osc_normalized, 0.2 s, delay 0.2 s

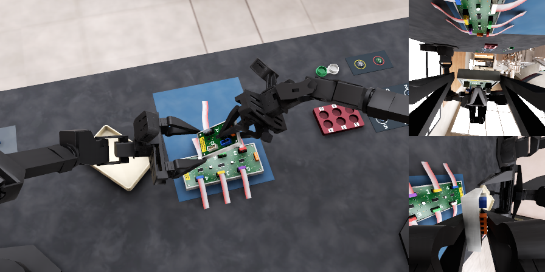R 312 7 155, -5 76 -64, -4 64 76, 16. L 301 65 130, 5 -98 -19, 100 5 -1, 66. Camera -100 137 959, 45 -9 -89, -12 -99 4

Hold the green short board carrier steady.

[0.000, 0.000, 0.000, 0.000, 0.000, 0.000, 0.64, 0.005, 0.065, 0.031, 0.074, 0.259, -0.051, -1.00]
